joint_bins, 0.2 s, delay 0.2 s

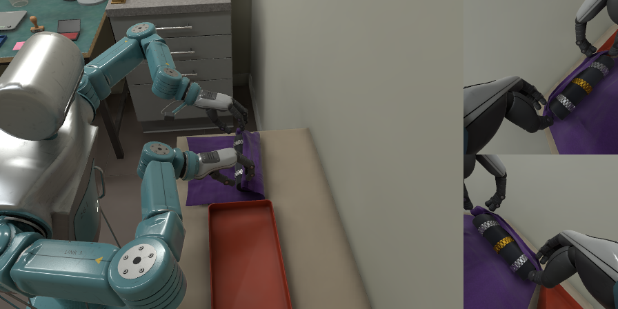R joints 125 22 -98 126 -145 85 -82, 570 0 57, 46 10 -88, 86 19 47, 29, tips 15 25 124, 21 70 126, 4 67 125. L joints 117 65 -90 140 35 -67 77, 569 186 58, 46 -10 -88, -86 17 -47, 27, tips 15 -25 125, 22 -68 126, 4 -67 125. Torso joints 104. Base. Camera 545 -572 717, 1 70 -71, 100 -4 -2

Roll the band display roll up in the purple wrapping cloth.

128 128 128 129 128 129 129 91 128 128 128 128 128 128 128 128 128 128 129 128 129 128 128 128 89 128 128 128 128 128 128 128 128 128 128 128 128 128
